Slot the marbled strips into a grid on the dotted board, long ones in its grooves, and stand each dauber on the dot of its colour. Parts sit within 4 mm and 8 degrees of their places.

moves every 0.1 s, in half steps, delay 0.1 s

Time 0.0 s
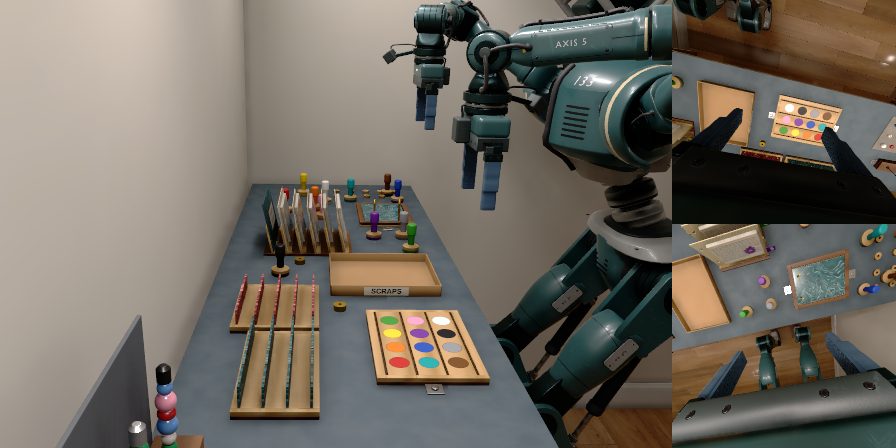C519 R550552584499600499498501600110e578498654 L556565477501600500502500400110e624500448

hold
B500501500
B501503500
B502506500
B504510500
B505513500
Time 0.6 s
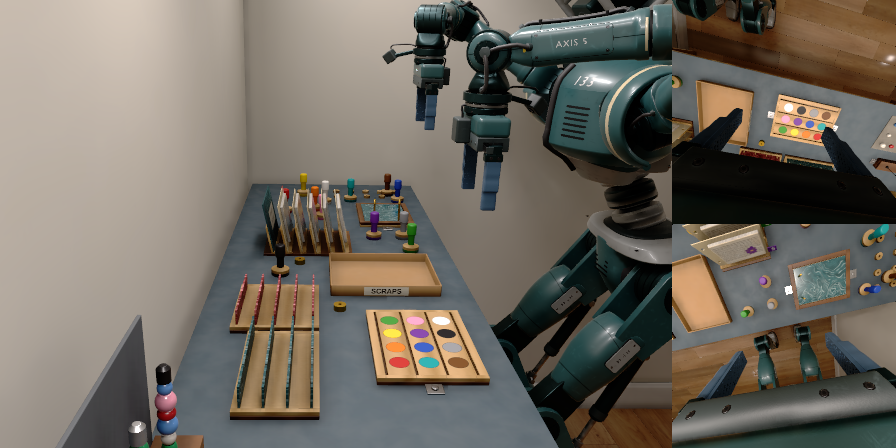C519 R550552583499600499498501600110e577498653 L555565476501600500502500400110e624500446

B506516500
B506519499
B507522499
B508524500
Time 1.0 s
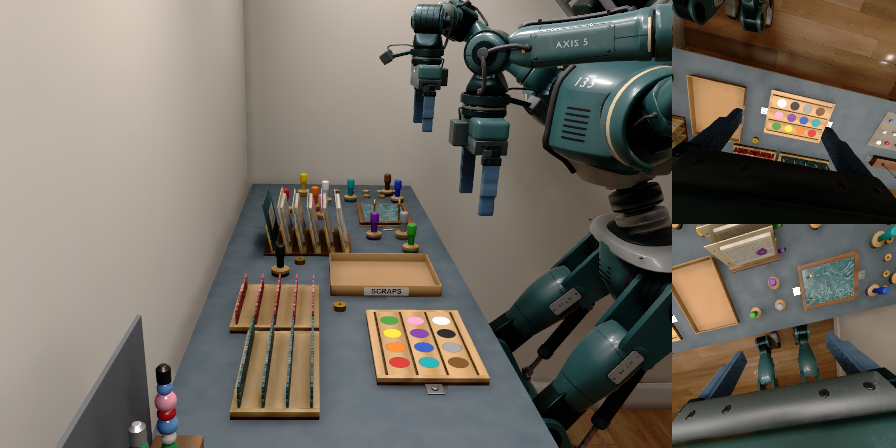C519 R547552576499600499498501600110e575498646 L553565469501600500502500400110e621500440

B509526500
B510529500
B511531499
B512533499
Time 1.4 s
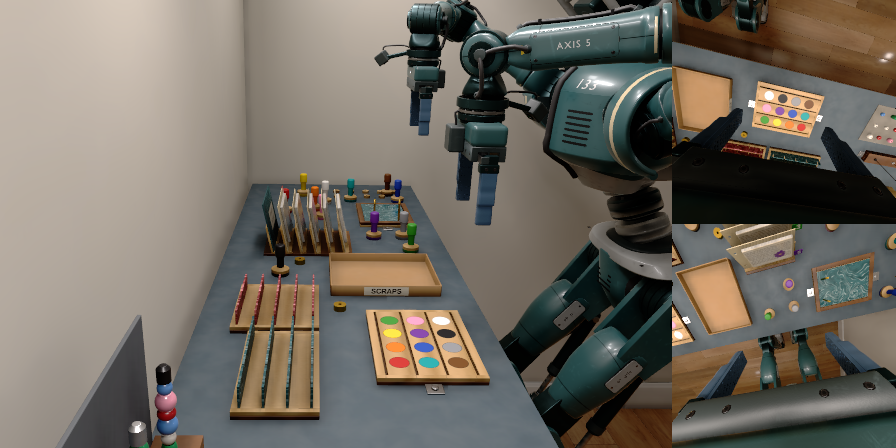C519 R543552563499600499498501600110e570498631 L549565456501600500502500400110e616500425

B512534499
B512536500
B513538500
B514538499
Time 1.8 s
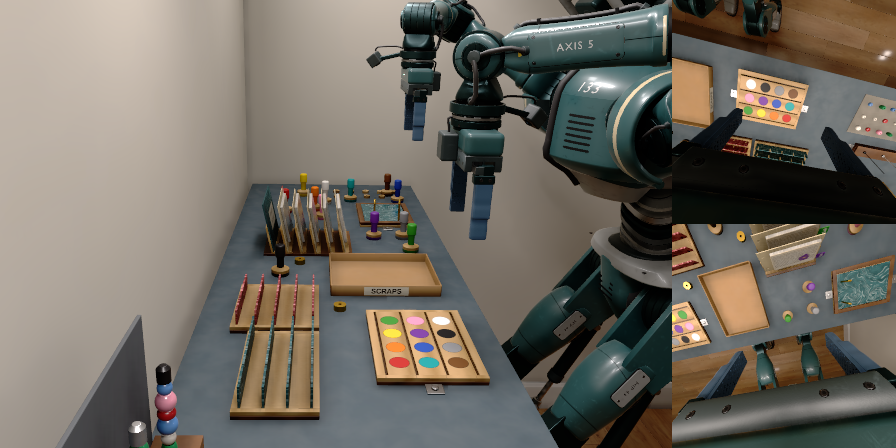C519 R538552548499600499499501600110e565498616 L543565440501600500501500400110e611500409

B514539499
B513539499
B513539500
B514539500
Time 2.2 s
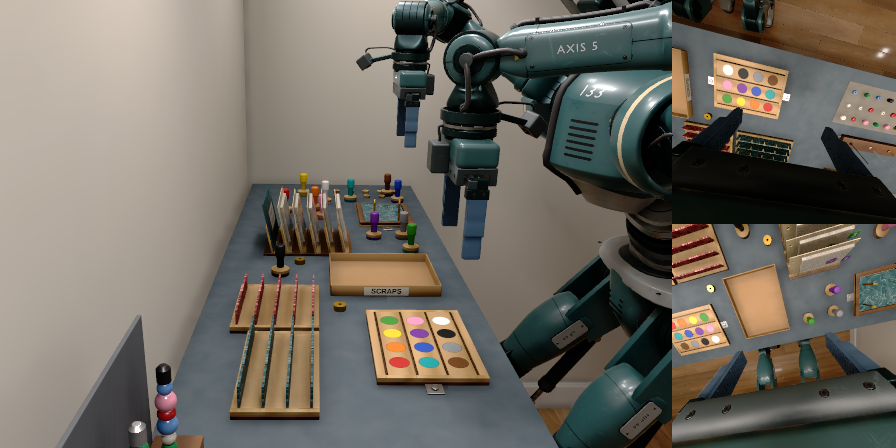C519 R533552531500600499499501600110e560498599 L537565424501600500501500400110e605500392

B514539499
B513538499
B513537499
B512536500
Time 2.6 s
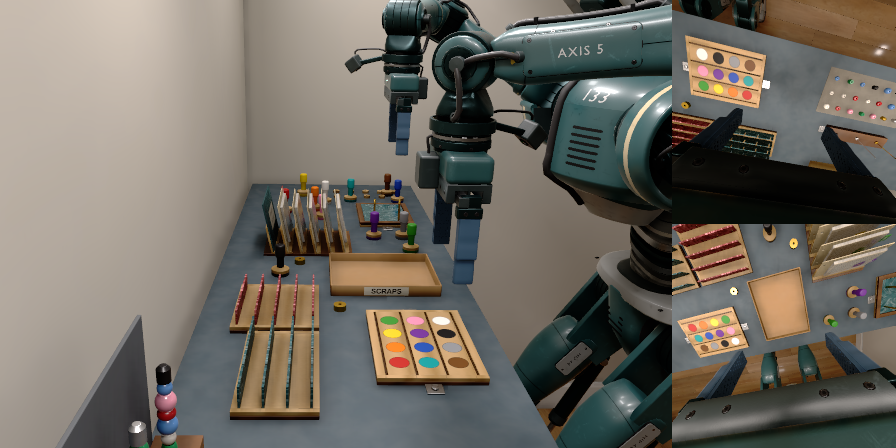C519 R528553516500600499499501600110e556498586 L532565409501600500501500400110e601500379

B512535500
B512533500
B511531499
B510529499
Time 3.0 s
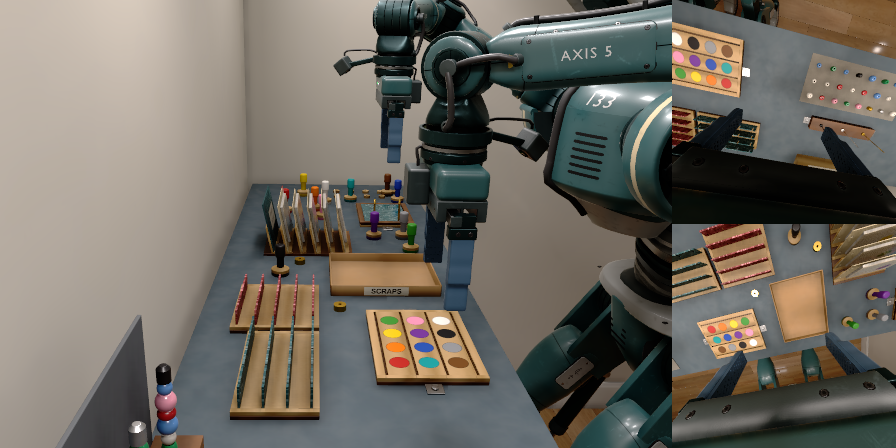C519 R523552501499600499499501600110e551498571 L527565393501600500501500400110e595500364

B509527499
B508525500
B507522500
B507519500
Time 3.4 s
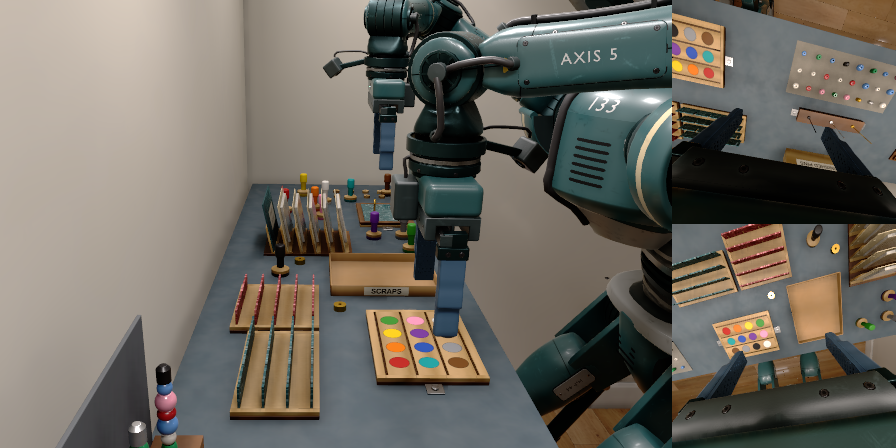C519 R518552488500600499499501600110e546498556 L523565380501600500501500400110e591500349

B506516500
B505513500
B503509500
B502506500
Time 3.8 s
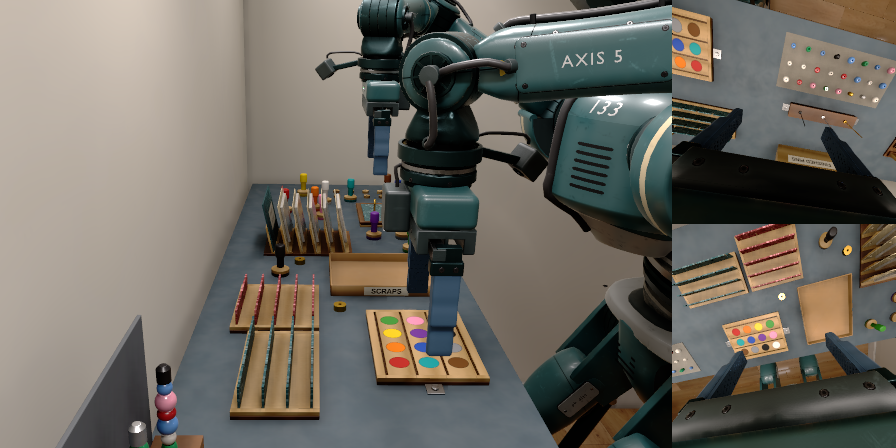C519 R516552482500600499499501600110e545498551 L521565374501600500501500400110e589500344

B501504500
hold
hold
hold
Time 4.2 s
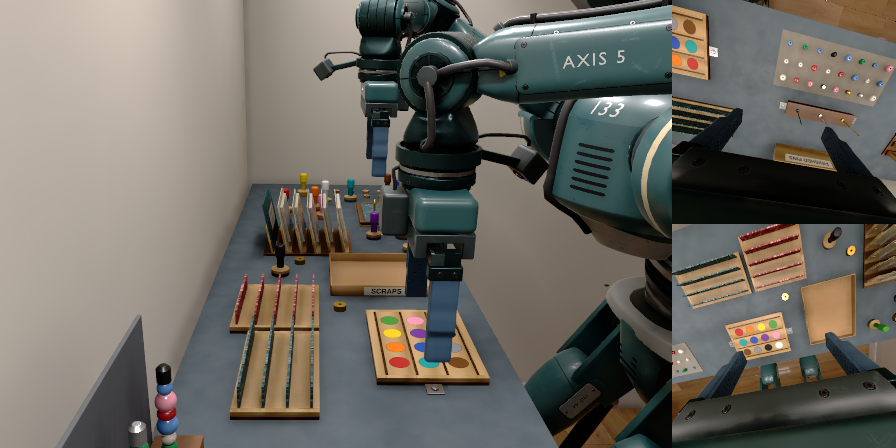C519 R516552480500600499499501600110e544498550 L520565372501600500501500400110e588500343

R503506530500504500500
R503512560500510500500
R505514582500512500500
R506516590500514500500e535516571
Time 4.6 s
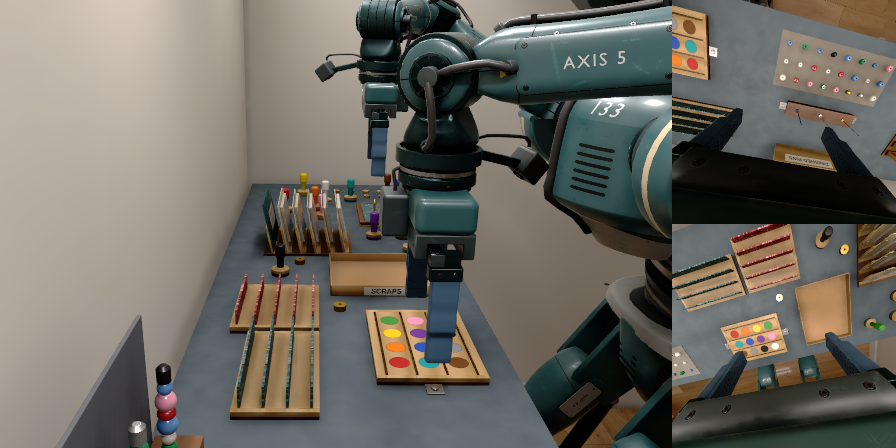C519 R516554486499600499503501600110e546499555 L520565372501600500501500400110e588500343

R508516590502514498500e541516570
R507516586502512498500e540520565
R506514574502510500500
R504510554500508500500
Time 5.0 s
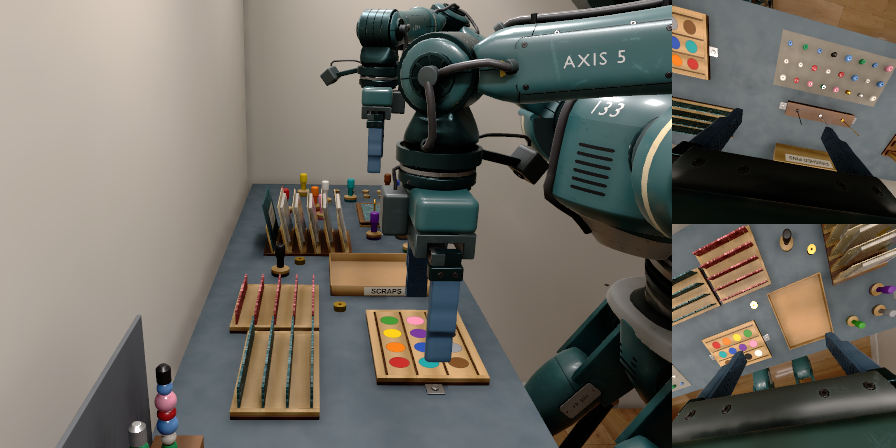C519 R518557505500600500513500599110e555503571 L520565372501600500501500400110e588500343

R502504528
R500500510502502500500
R500500500
hold
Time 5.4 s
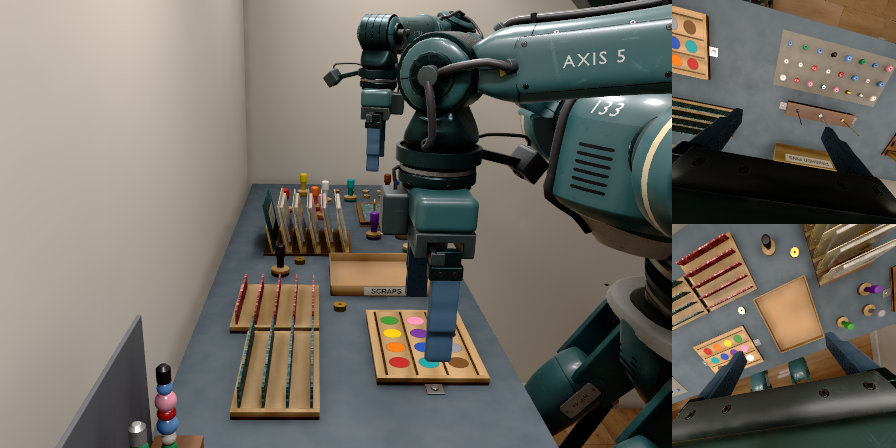C519 R518558513500600500516500599110e558506576 L520565372501600500501500400110e588500343

hold
L500500498
L503500495
L507502491502498502500
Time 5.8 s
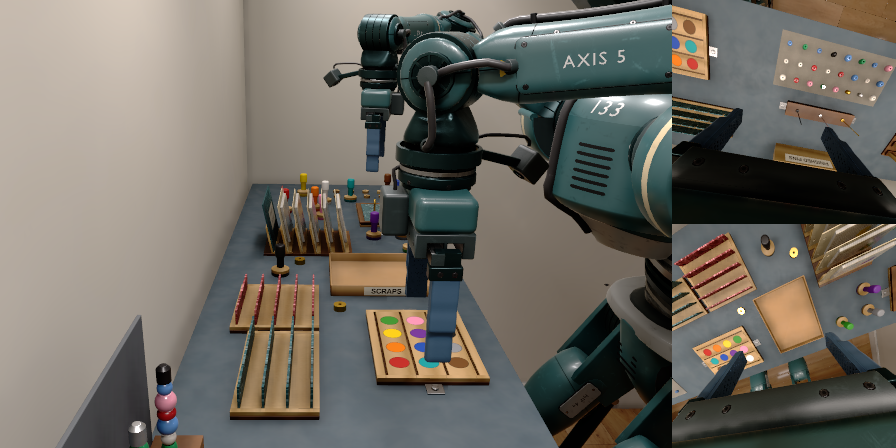C519 R518559513500600500517500599110e558506576 L520565372501600500501500400110e588500342

L508504485e517508491
L511504480502498502500e519508493
L513506480504496501500e525510490
L517510477504496501500e528518485
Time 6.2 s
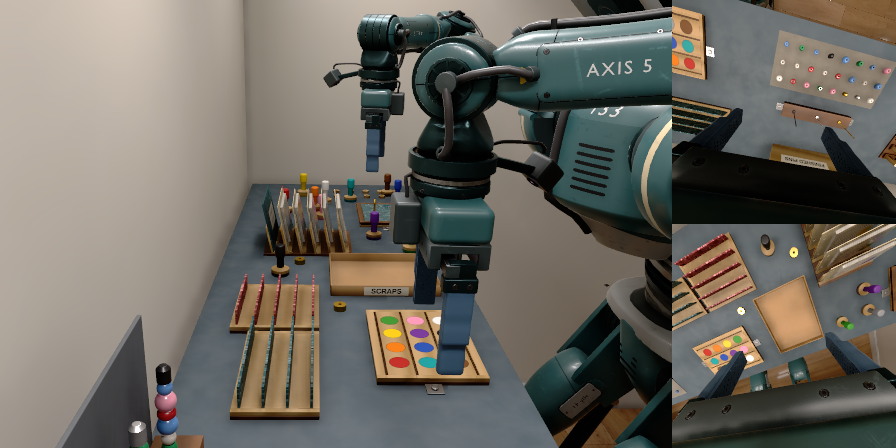C519 R518559513500600500516500599110e558506576 L522565369499600502502502400110e592502341

L519514477506498501500e530524483
L521518478509500503500e532528483
L521520480509500503500e534532483
L522524486510500502500e528538483
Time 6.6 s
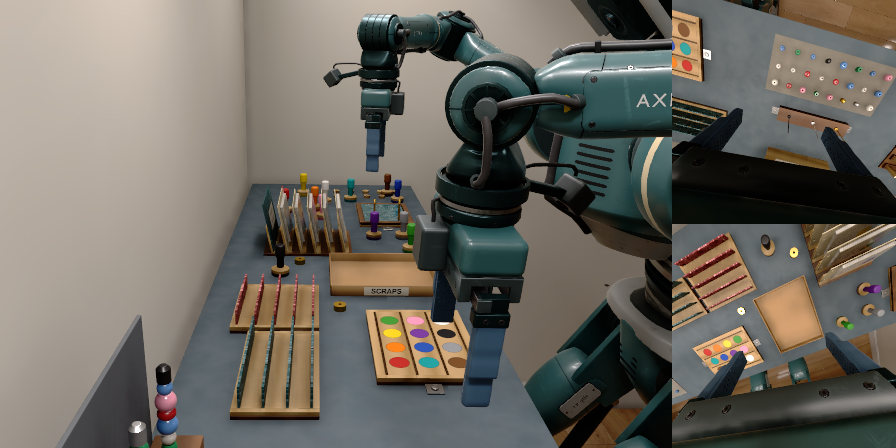C519 R518558513500600500516500599110e558506576 L526569364497600508504508400110e598507337

L521530495512502502500e527548482
L518534501514506502500e524552482
L514538512514508502500e518554485
L512540522515512504500e510556488
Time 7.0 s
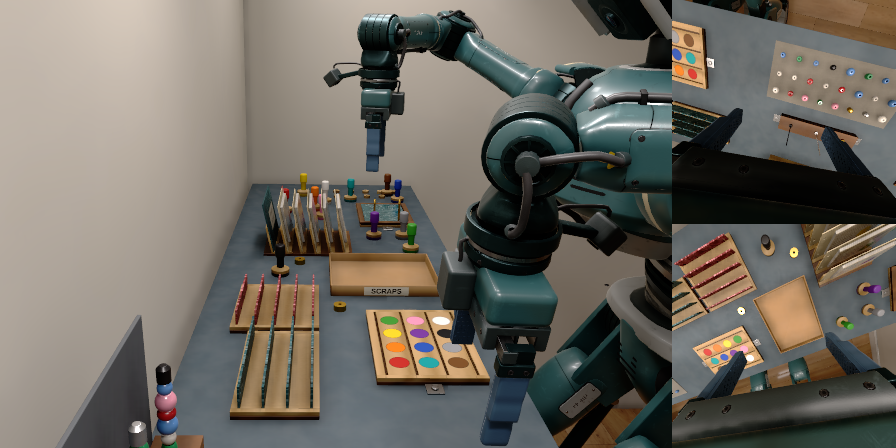C519 R518558513500600500516500599110e558506576 L531575363496598518501518402110e604517333

L508540535517516503500e504560489
L501538546517518503500e493566491
L499538557517522505500e483566493
L494534568515528506500e477566497
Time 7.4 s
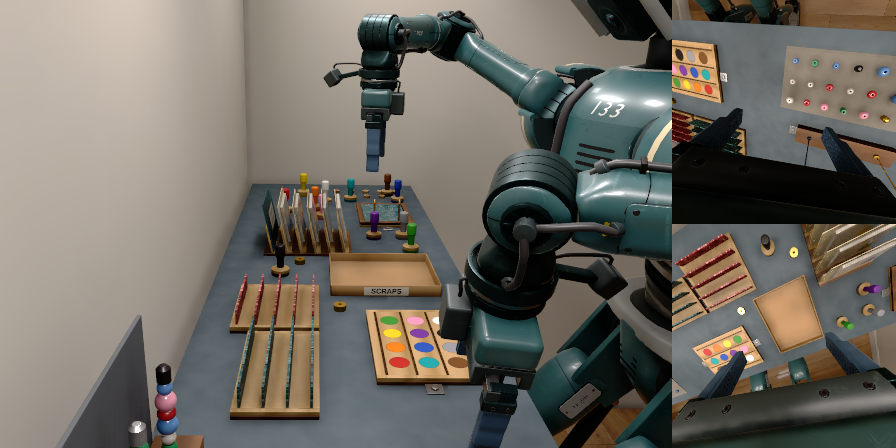C519 R518559513500600500516500599110e558506576 L532584372496595530488530405110e605530331

L492526576513532508500e462560502
L491524584513534508500e456552505
L492516588511536508500e445540511
L494510590507540509500e439534514
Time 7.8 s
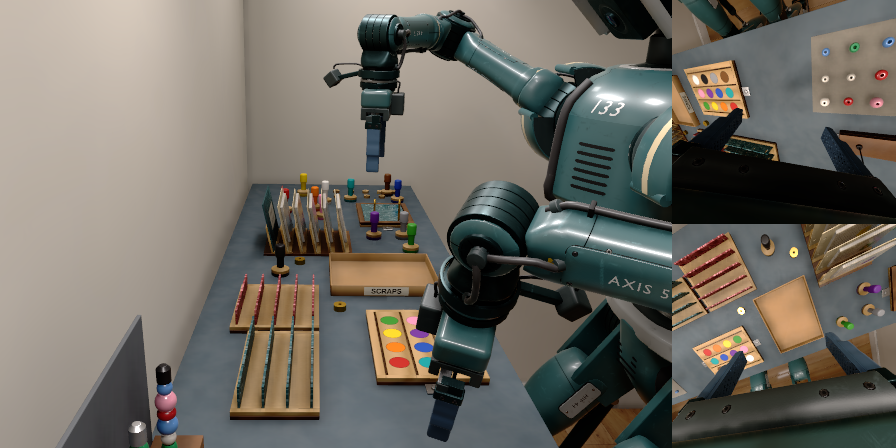C519 R518559513500600500517500599110e558506576 L530590389500591541464538415110e598543331

L496506590504542512500e434526518
L498502587502542512500e432518521
L501498583498544512500e431508523
L504498576496544513500e431494525
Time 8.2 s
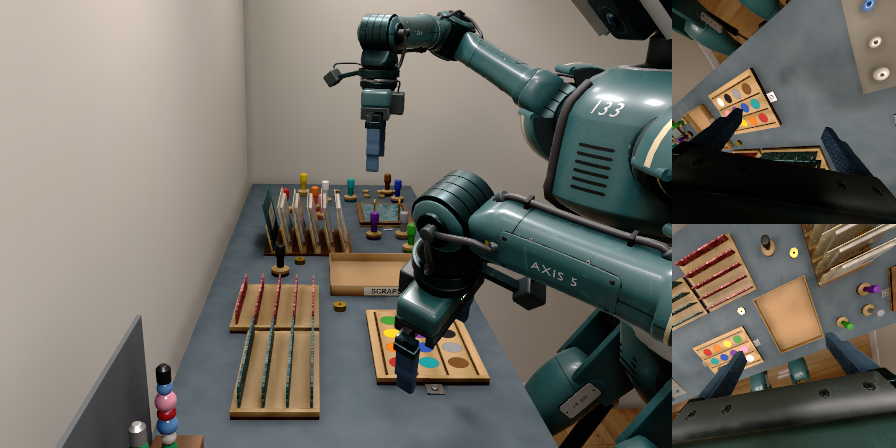C519 R518559513500600500516500599110e558506576 L529591409506591542436535432110e584549335

L509496569492542511500e431482527
L509496559490540512500e436474528
L510498549488540514500e442470529
L510498539486538512500e448466528
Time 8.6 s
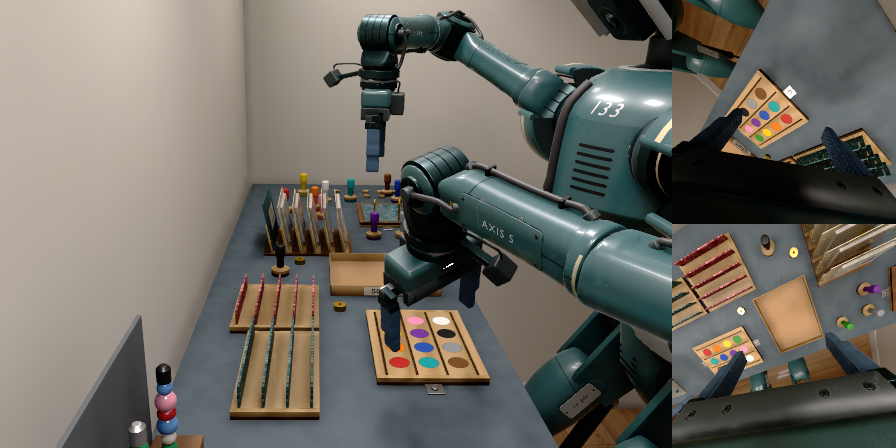C519 R518559513500600500516500599110e558506576 L531590423509594533414524454110e569546341

L511498531484534513500e454464528
Re502494500 L510500523483532511500e460460529
L506500515483528511500e466460528
R500500500 L506500509483526511500e471458525
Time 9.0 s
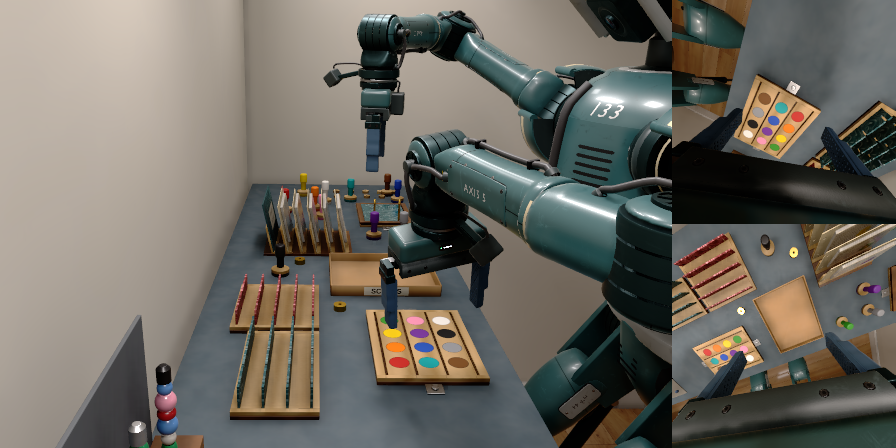C519 R518558513500600500517500599110e558506576 L533590429508598519404512476110e558538348

L505500505485522508500e476460526
L502500502485520506500e481462519
L502500498487516506500
L501500496489512506500e489474518
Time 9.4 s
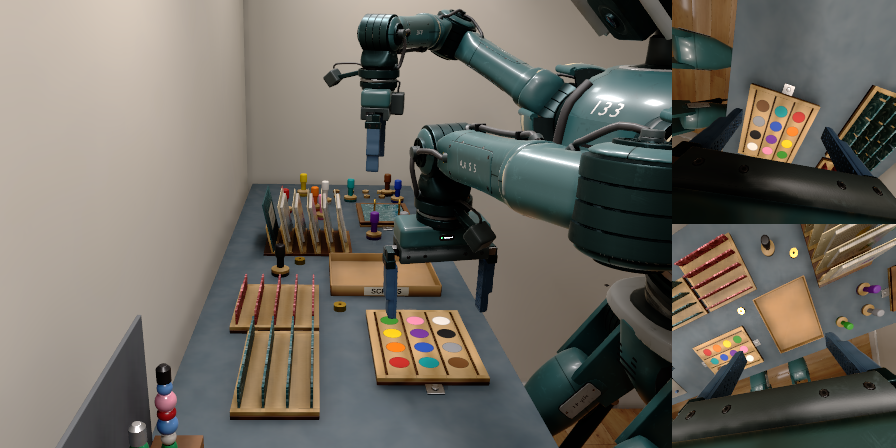C519 R518559513500600500516500599110e558505576 L534590430503600506400504492110e553530353

L499500496491510506500
L500498498494506503500
L500500498496504501500e497492505
Le499488504
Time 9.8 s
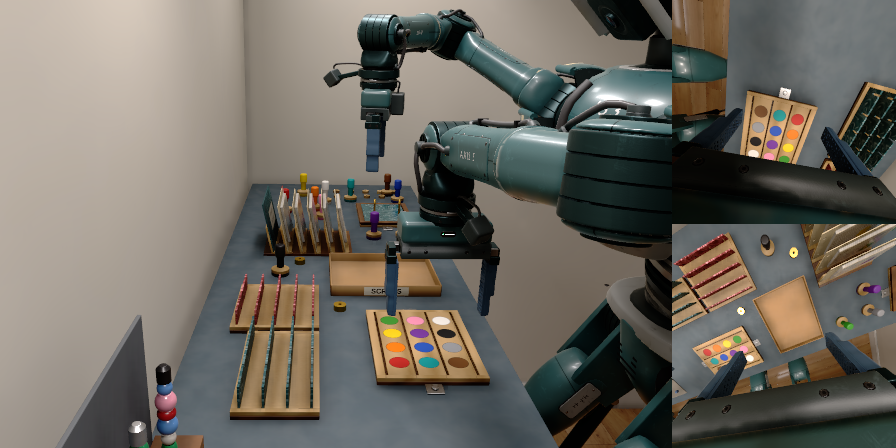C519 R518559513500600500516500599110e558505576 L534590429500600500400500498110e551525356

hold
hold
hold
L469510499500500500460
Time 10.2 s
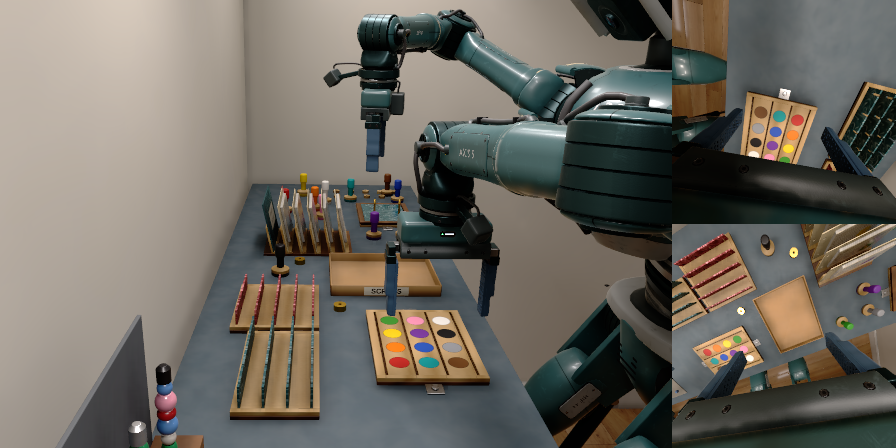C519 R518559513500600500516500599110e558505576 L534590429500600500400500498110e551524356

L439520499500500500460
L421528498500500500460
L411530498500500502460
L406532496500498502460
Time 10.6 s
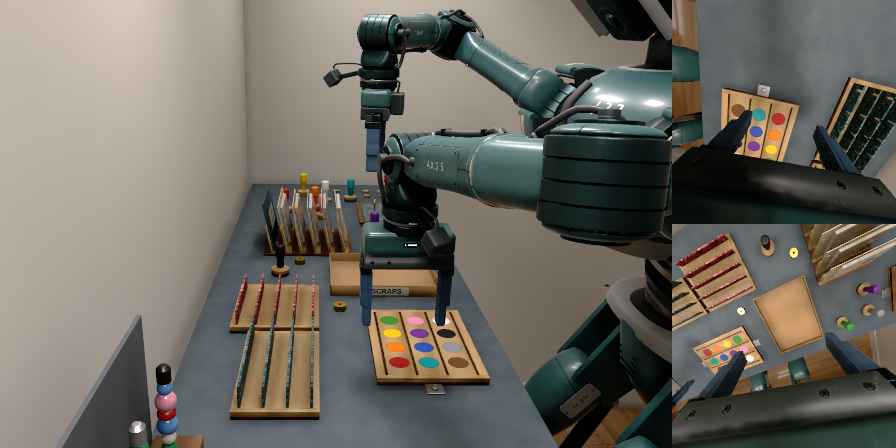C519 R518559513500600500516500599110e558505576 L521595429500600500400500498082e548527359

L407532498500498502460e474514530
L413528498500500502460
L421526498500500500461
L441520499500500500500
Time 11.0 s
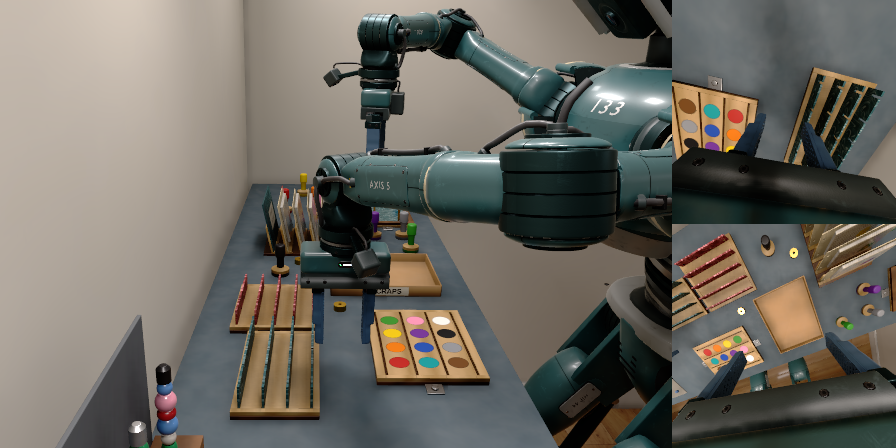C519 R518559513500600500516500599110e558505576 L501601428500600500400500498046e542531365

L459514498
L480506499
hold
hold
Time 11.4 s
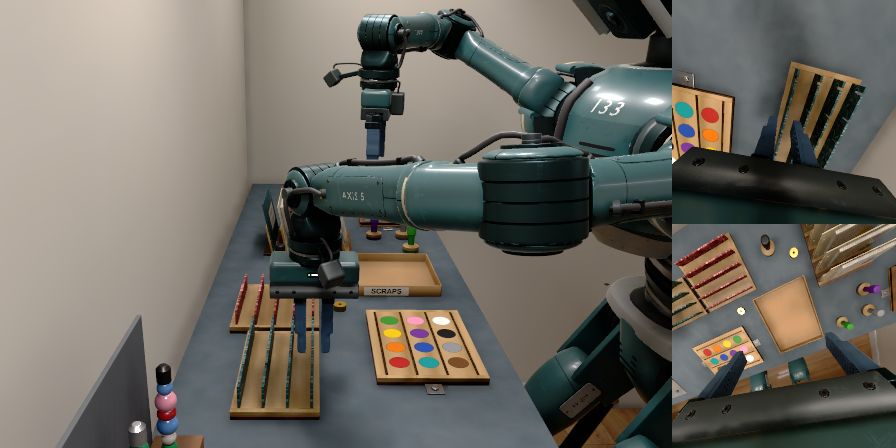C519 R518559513500600500516500599110e558505576 L494604428500600500400500498020e539534370

hold
L498514500
L498530502
L498536502
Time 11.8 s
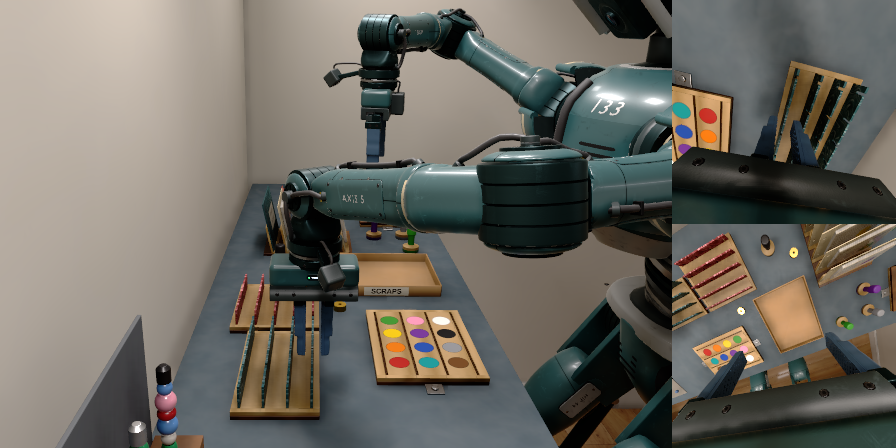C519 R518559513500600500516500599110e558505576 L494606428500600500400500498020e539534370

L498530502
L500516500
hold
hold
